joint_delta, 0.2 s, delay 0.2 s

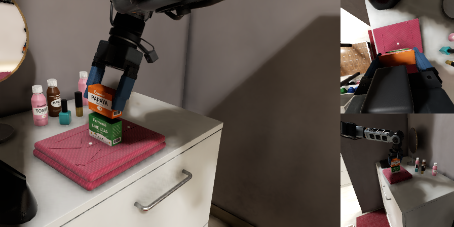R joints -37 73 95 81 124 101 44, 910 70 918, 0 43 -90, 100 1 0, 84. Torso joints 422. Camera 434 451 1139, 56 -74 -38, -78 -63 6

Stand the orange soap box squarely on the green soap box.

R498496505498504494502490
